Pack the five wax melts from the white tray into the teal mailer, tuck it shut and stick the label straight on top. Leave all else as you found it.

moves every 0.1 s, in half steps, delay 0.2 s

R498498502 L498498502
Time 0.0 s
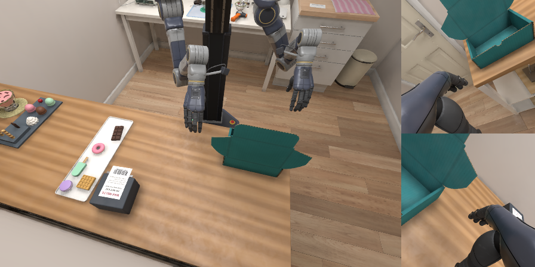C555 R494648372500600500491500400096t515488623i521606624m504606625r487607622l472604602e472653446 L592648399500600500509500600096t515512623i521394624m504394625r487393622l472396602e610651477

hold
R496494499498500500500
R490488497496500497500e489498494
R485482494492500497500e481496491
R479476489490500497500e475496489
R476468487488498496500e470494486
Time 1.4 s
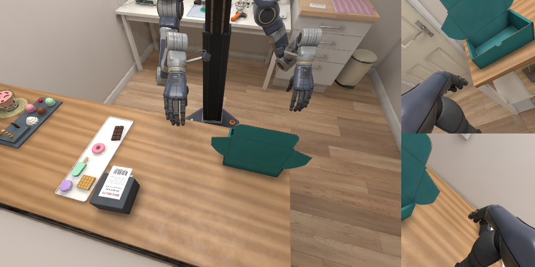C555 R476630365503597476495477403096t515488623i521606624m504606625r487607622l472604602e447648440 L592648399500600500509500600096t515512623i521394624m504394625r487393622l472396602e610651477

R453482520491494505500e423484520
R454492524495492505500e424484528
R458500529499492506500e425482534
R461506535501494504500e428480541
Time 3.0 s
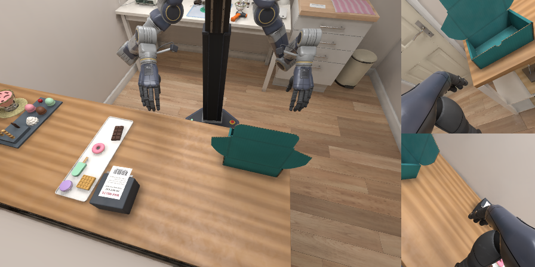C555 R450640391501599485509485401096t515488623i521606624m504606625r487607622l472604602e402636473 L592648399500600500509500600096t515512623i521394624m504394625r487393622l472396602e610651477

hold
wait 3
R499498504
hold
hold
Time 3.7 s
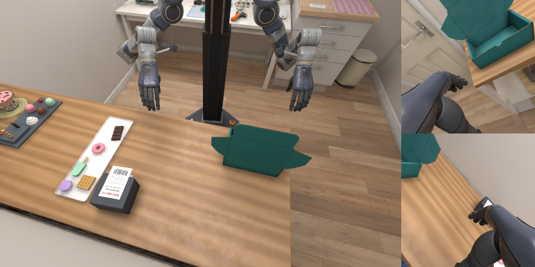C555 R450640392501599486509486401096t515488623i521606624m504606625r487607622l472604602e402636473 L592648399500600500509500600096t515512623i521394624m504394625r487393622l472396602e610651477

E499500
E486497
E459490
E426481
E400475
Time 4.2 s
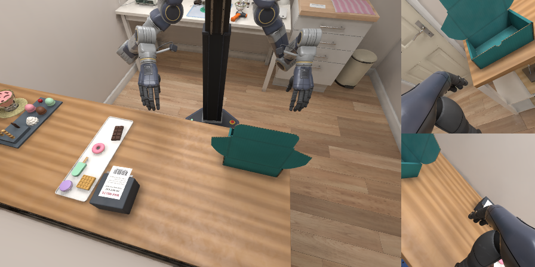C555 R450640392501599486509486401096t515488623i521606624m504606625r487607622l472604602e402636474 L592648399500600500509500600096t515512623i521394624m504394625r487393622l472396602e610651477

E390473
E400475
E427482
hold
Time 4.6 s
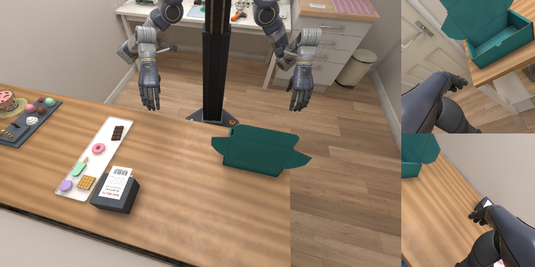C555 R450640392501599486509486401096t515488623i521606624m504606625r487607622l472604602e402636474 L592648399500600500509500600096t515512623i521394624m504394625r487393622l472396602e610651477

hold
hold
hold
hold
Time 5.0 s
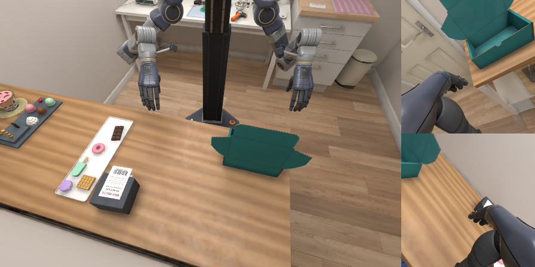C555 R450640392501599486509486401096t515488623i521606624m504606625r487607622l472604602e402636474 L592648399500600500509500600096t515512623i521394624m504394625r487393622l472396602e610651477

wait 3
Ri501500500r500492501l500499501
Ri502500500m501500500r500462496l502480507
Rm502500500r502437471l505448498
Ri502500500m502500500r502446450l507437471
Rr502473451l505458452
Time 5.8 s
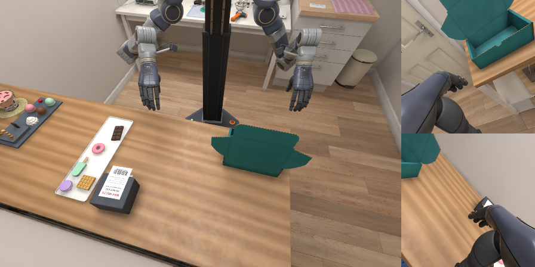C555 R450640392501599486509486401096t515488623i522605624m504606625r487582621l473592607e402636474 L592648399500600500509500600096t515512623i521394624m504394625r487393622l472396602e610651477

Rr501495472
Rl500500482
hold
R489500504500504500500t500508501i500489501m500492500r500500499l501500498 L497500502498504501500
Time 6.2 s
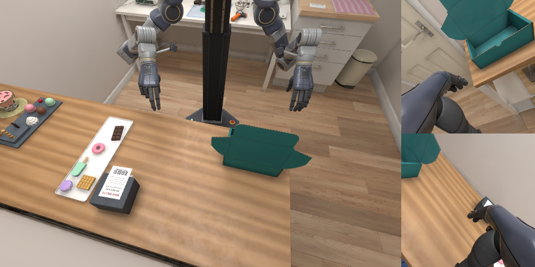C555 R450640392501599486509486401096t515488623i524605624m506606625r490540568l478539563e402636474 L592648399500600500509500600096t515512623i521394624m504394625r487393622l472396602e610651477

R469502506502514499500t500512501i500485501m500488500 L492498502498508501500
R449506511502524499500t500512501i500487500m500488500 L487498501497514502500
R431508511502530499500t500512500i500489500m500488500 L483498498495520503500
R420510513503534498500t500513500i500495500m500488500e500506537 L478498498496524505500
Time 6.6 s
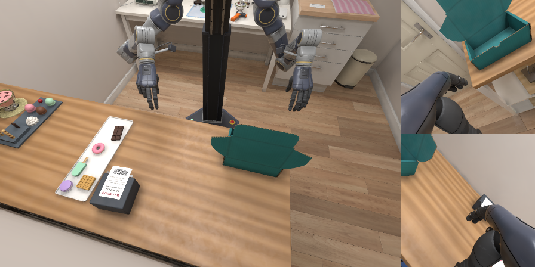C555 R445640393501599487501487401083t515497624i524593626m506597625r490540567l479539560e403637477 L591648399499600499513501599096t515512623i521394624m504394625r487393622l472396602e610652477

R418510514503536498500t500506500i500494500m500489500e500504532 L477498499496526505500
R418510514502536499500t500505500i500496500m500495500e502504529 L476498498495526503500
R418508514501536497500t500504500i500498500r500500499e502504524 L477500497496526505500
R418510514503538496500t501516499i499493500m500494499r500500498l500500498e502502520 L478500498494526506500
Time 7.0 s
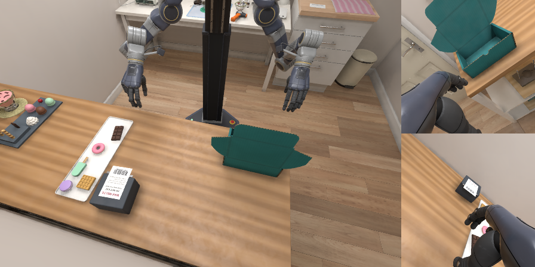C555 R428643395499599489475489404061t515509624i524584625m506583625r490540567l479539560e403639484 L586648398496600496531505595096t515512623i521394624m504394625r487393622l472396602e609652477

R418510514503538498500t500503500i500498500m500498500r500500499l500500499 L477498499494526506500
R418508514502536499500t500498500i500499500m501500500 L476498498496526505500
R417510512502536499500i500502500m500502500r500500501l500500501 L477498497495526503500
R417510512503536498500e493492504 L478500498493526504500
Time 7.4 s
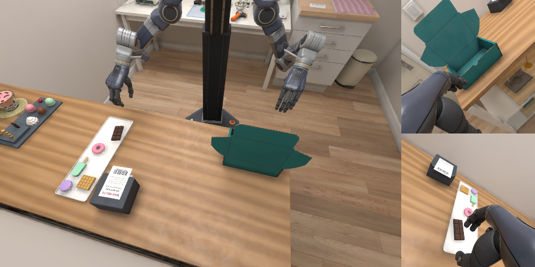C555 R409645397499600491449491415048t516517624i523580625m506580625r490540565l479539559e404639488 L581648397492599494549510586096t515512623i521394624m504394625r487393622l472396602e609652476

R418508514503536498500i500501500e489488501 L478500498494526506500
R418508514502536499500e492492498 L476498498496526505500
R418510514503536501500e494492494 L477498497496526505500
R418510514503536501500e492488491 L477498497496526505500
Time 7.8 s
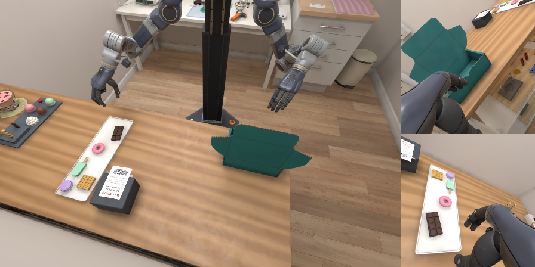C555 R391647400499600493427494432055t515512624i523581625m506581625r490540566l478539560e402638489 L575648396487599492565515574096t515512623i521394624m504394625r487393622l472396602e610651474

R420508513502538499500e489486488 L477498497494526506500
R420510513502538499500e488486484 L478498498494526506500
R418508514502536499500e487482482 L478498498496524505500
R418508514503536498500 L477500497495526503500
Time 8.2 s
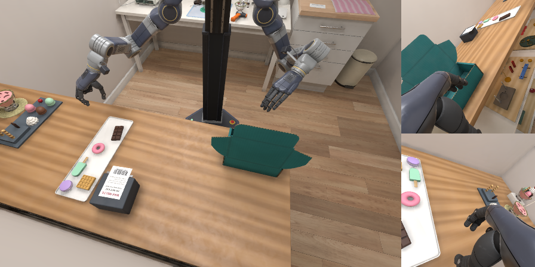C555 R372650402498600496411496455055t515512624i523582625m506581625r490540566l478539560e400635486 L570647395482598491578520559096t515512623i521394624m504394625r487393622l472396602e611650470

R417508512502536499500 L477500497493526504500
R420510513502536499500 L478498498496524505500
R421510515502536499500 L480498497496524505500
R431508511502532499500e486470471 L483500498496520505500
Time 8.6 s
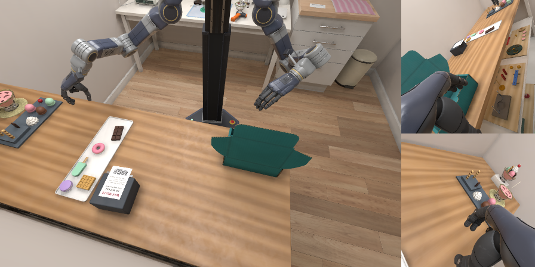C555 R354652404499600499402499481055t515512624i523582625m506581625r490540566l478539560e398631481 L564647394477597491588524541096t515512623i521394624m504394625r487393622l472396602e612649466

R446504510502524499500 L488500500497514504500
R467502507501514502500 L494498501498510501500
R489500504 L498498501
R499498503500502500500 L501500502
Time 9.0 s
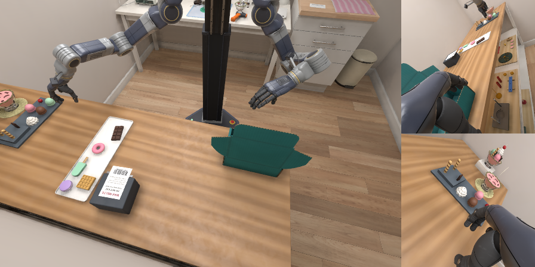C555 R339654406501600500400501503055t515512624i523582625m506581625r490540566l478539560e395625475 L560647393474596492592527528096t515512623i521394624m504394625r487393622l472396602e612648462

hold
hold
hold
hold
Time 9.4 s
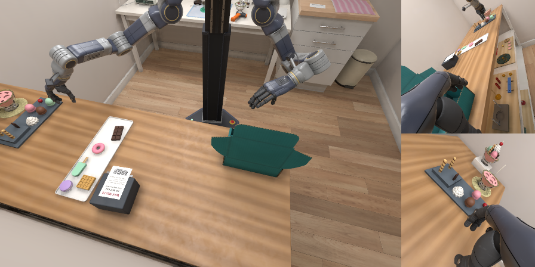C555 R339654406501600500400501504055t515512624i523582625m506581625r490540566l478539560e395625475 L560647393474596492592527527096t515512623i521394624m504394625r487393622l472396602e612648462

R503498501 L502498503
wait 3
B501503501
B503513502
B506526504
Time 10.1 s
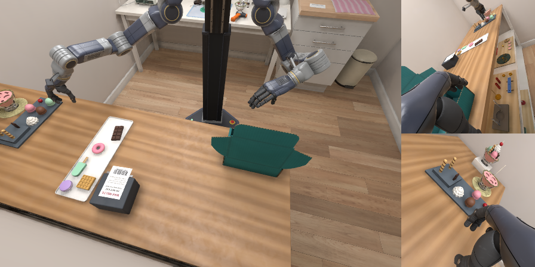C555 R339654406501600500400501504055t515512624i523582625m506581625r490540566l478539560e396625475 L560647393474596492592527527096t515512623i521394624m504394625r487393622l472396602e613648462

B509538506
B511548508
B512555509
L502500504 B513558509
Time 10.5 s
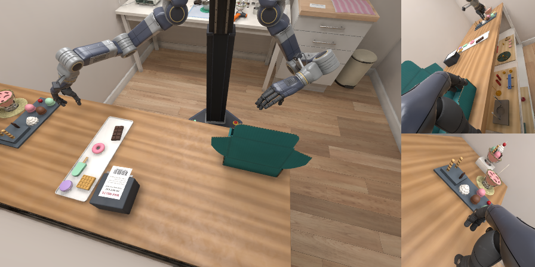C555 R352654400501600500400501503055t515512624i523582625m506581625r490540566l478539560e411625468 L574647390474596492592527529096t515512623i521394624m504394625r487393622l472396602e629648459

B513558509
L497498504 B512554509
B510547508
B508538506
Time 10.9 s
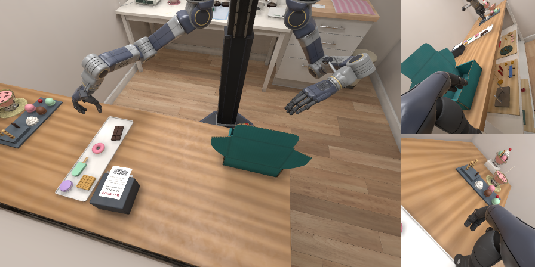C555 R381654387501600501400501500055t515512624i523582625m506581625r490540566l478539560e437625457 L603647383474596491591527531096t515512623i521394624m504394625r487393622l472396602e654648455

B506526504
B503512502
hold
hold
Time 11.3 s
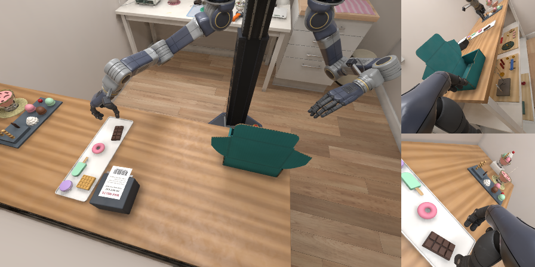C555 R398653380500600501400500498055t515512624i523582625m506581625r490540566l478539560e450625452 L620647380474596491590528533096t515512623i521394624m504394625r487393622l472396602e667648453

hold
hold
hold
hold
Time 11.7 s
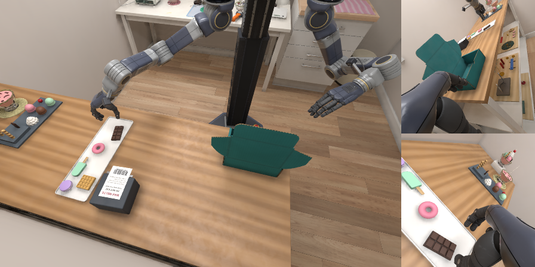C555 R396655381501600500400501498055t515512624i523582625m506581625r490540566l478539560e449625453 L618647381474596491591527533096t515512623i521394624m504394625r487393622l472396602e667648453

hold
hold
R501522497t500501500
R505546491t500509500i500496500m500496500r500501499l500500499
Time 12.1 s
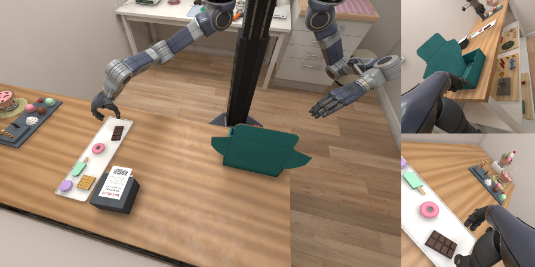C555 R397654380501600500400501498055t515512624i523582625m506581625r490540566l478539560e449625452 L619647380474596491590527533096t515512623i521394624m504394625r487393622l472396602e667648453

R506562488t500503500i500497500m500497500r500501500l501500500
R504566489498500501500t500511499i500494500m500495500r500500499l501500499
R504558494t500498500i500499500m500500501r500500501l501500500
R504546498i500501500m500501500
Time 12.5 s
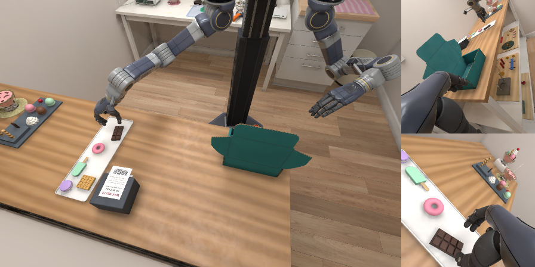C555 R398665378501600500400501498047t515517624i523579625m506578625r490541566l479539559e453630451 L619647380474596491590527533096t515512623i521394624m504394625r487393622l472396602e667648453

R501538502e506508499
R501532502e503504501
R501518502
hold
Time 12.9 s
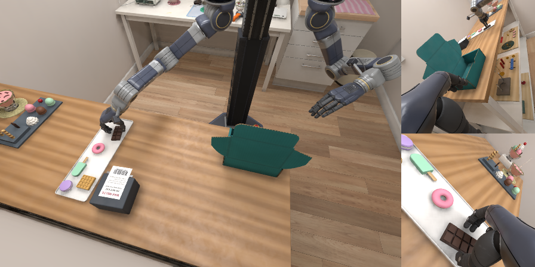C555 R398675377501600500400501498048t515516624i524579625m506579625r490540566l479539559e454633451 L619647380474596491590527533096t515512623i521394624m504394625r487393622l472396602e667648453

Rt500499500
hold
Rt500504500i500496500m500496500
Rt500505500i500495500
Rm500496500
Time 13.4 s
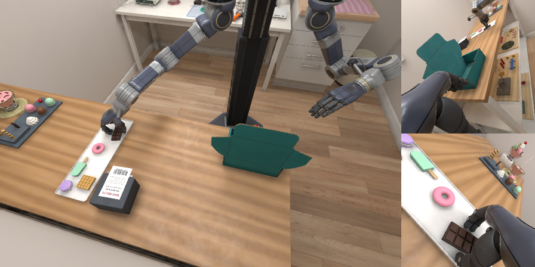C555 R398676377500600500400500498048t515516624i523578625m506578625r490540566l479539559e454633451 L619647380474596491590527533096t515512623i521394624m504394625r487393622l472396602e667648453

Rt500505500i500495500m500496500
Ri500495500m500496500
Rt500505500i500495500m500496500
Ri500495500m500496500
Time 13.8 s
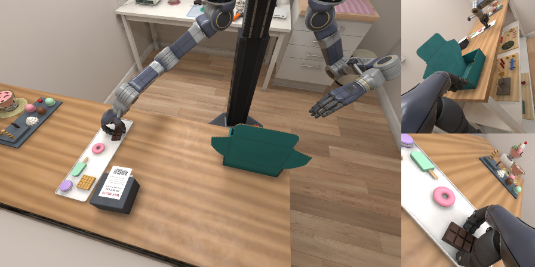C555 R398676377500600499400500498040t515518625i524574625m506573625r490540566l479539559e454633451 L619647380474596491590527533096t515512623i521394624m504394625r487393622l472396602e667648453

Rt500501500i500495500m500501500
Rt500502500i500499500m501500500
Rt501506499i500498499m500498499r500500498l500501499
R503504501r500500497l500500498
R501494502l500500497
R501478502i500497500m500498500r500500497
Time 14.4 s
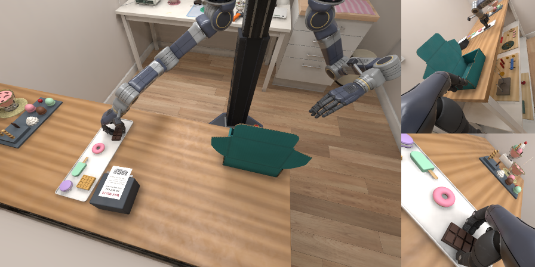C555 R398676377500600500400500498038t515519624i524571625m506571625r490540565l479539558e454633451 L619647380474596491590527533096t515512623i521394624m504394625r487393622l472396602e667648453

R501450502
R505430502r500501498l500501499
R529428499498488501500
R556438495496476502500
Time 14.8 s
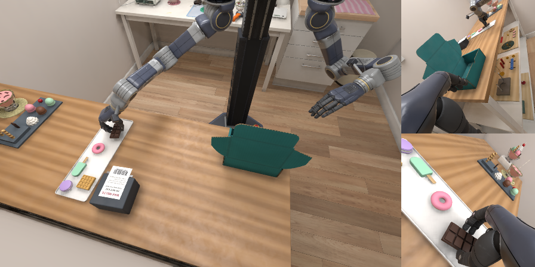C555 R398667377500600500400500498037t515520624i524571626m506571625r490540562l479539556e453630451 L619647380474596491590527533096t515512623i521394624m504394625r487393622l472396602e667648453

R573460494496470502500e502512528
R581482494496466502500e506518530
R585492492496464500500
R584492490496464500500
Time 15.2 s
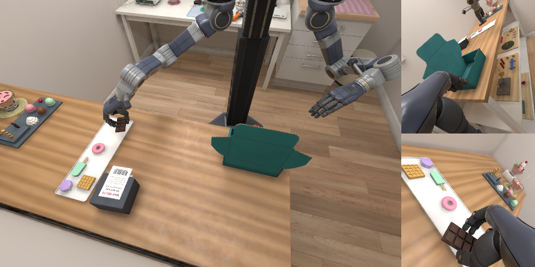C555 R413658376499600497403498477037t515520624i524571626m506571625r490541561l479540556e453633457 L619647380474596491590527533096t515512623i521394624m504394625r487393622l472396602e667648453

R584492490496464500500
R584492490496464502500e512518516
R584490490496464502500e510512515
R584490490496464500500e511512513
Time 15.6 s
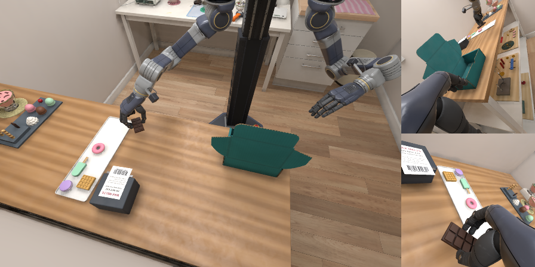C555 R431657373499600493413496451037t515520624i524571626m506571625r490541561l479540556e456638462 L619647380474596491590527533096t515512623i521394624m504394625r487393622l472396602e667648453

R583492493496466500500e512514510
R583492493496466500500e510512506
R582490491496464500500e509510505
R584492490496464500500t499505499i499497499r500500499l500500499e507508501
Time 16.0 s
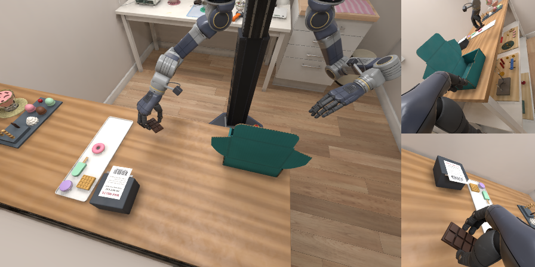C555 R450655371500599490429493430037t515520624i524571626m506571625r490541561l479540556e459641465 L619647380474596491590527533096t515512623i521394624m504394625r487393622l472396602e667648453

R582492491496464500500
R582492491496464500500
R582490491496464500500
R582492491496464502500e499500489
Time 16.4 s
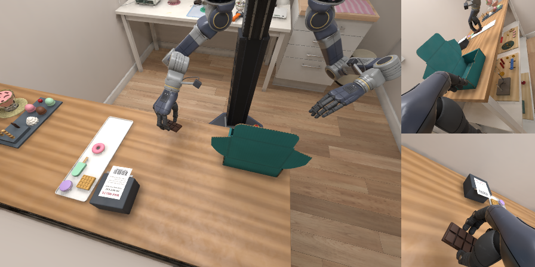C555 R468653369503599487451490413037t514519624i523571625m506571625r490541560l478540555e461643465 L619647380474596491590527533096t515512623i521394624m504394625r487393622l472396602e667648453

R584492490496464502500e497496486
R582490491496464500500e498496483
R582492491494464501500e499498480
R584492490494466501500e499496474
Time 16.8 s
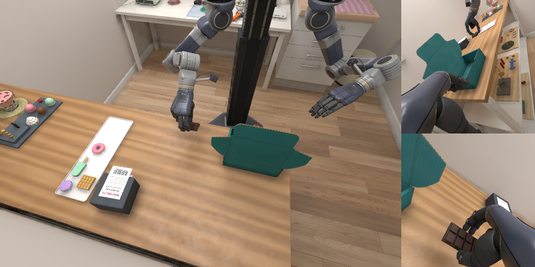C555 R487651367506599486477487404037t514519624i523571625m506571625r490541560l478540555e461643462 L619647380474596491590527533096t515512623i521394624m504394625r487393622l472396602e667648453

R591492485496468500500
R595494481498470501500t501505500
R597498475501478502500
R597500471501486502500e516486419
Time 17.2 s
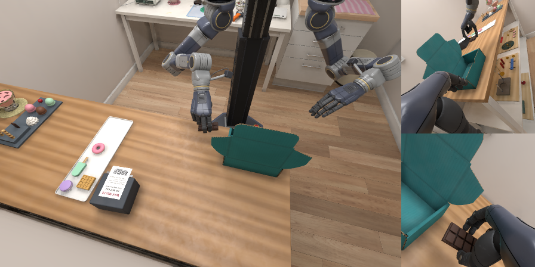C555 R507650363508598484502484401037t514519624i523571625m506571625r490541560l478540555e461642453 L619647380474596491590527533096t515512623i521394624m504394625r487393622l472396602e667648453

R597504466501494502500e524482413
R596506465503498501500e536482409
R596506464503500501500e548482410
R596504465503500501500e554478414
